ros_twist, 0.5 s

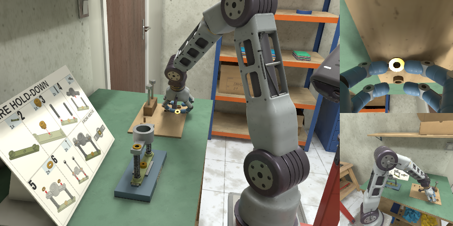R 649 -457 21, 2 -51 -86, 100 4 0, 21, tips 18 -19 131, 18 19 131, -18 18 131, -18 -19 131. Base. Camera 491 690 533, 15 -90 -42, -98 -18 3

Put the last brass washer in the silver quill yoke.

twist: {linear: {x: 0.000, y: 0.000, z: 0.000}, angular: {x: 0.00, y: 0.00, z: 0.00}}
gripper: {position: 0.018}
thumb: {thumb_x: 0.000, thumb_y: -0.002, thumb_z: 0.000}
index: {index_x: 0.000, index_y: -0.003, index_z: 0.000}
middle: {middle_x: 0.000, middle_y: -0.017, middle_z: 0.000}
ring: {ring_x: 0.000, ring_y: 0.014, ring_z: 0.000}
cmd_vel: {linear: {x: 0.000, y: 0.000}, angular: {z: 0.000}}
